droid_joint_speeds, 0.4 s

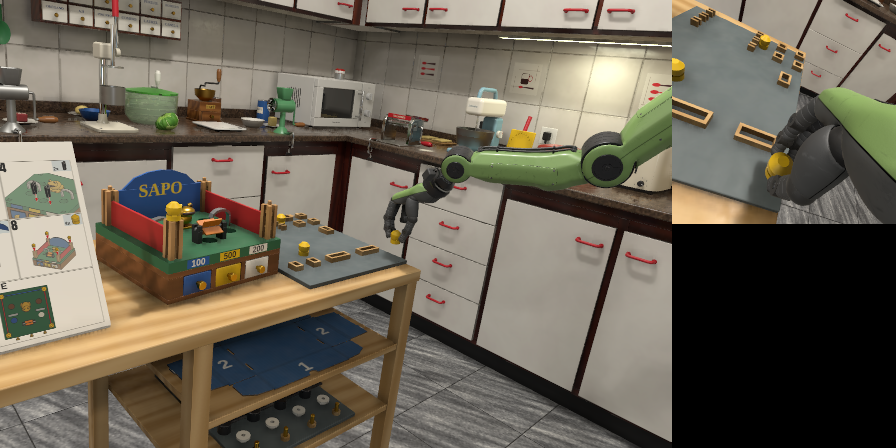R joints 32 16 50 -48 39, 651 -354 870, 11 14 -98, 76 -65 0, 18, tips 15 29 124, 24 62 126, 6 61 125, -10 42 56. Torso joints 836. Base. Camera 570 844 1225, 18 -94 -28, -97 -22 12

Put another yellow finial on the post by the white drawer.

[0.28, -0.06, 0.24, -0.52, -0.02, 0.97, 0.000, 0.005, -0.002, -0.001, -0.003, -0.001, 0.000, 0.000, 0.000, 0.000, 0.003, 0.000, 0.000, 0.000, 0.000, 0.000]
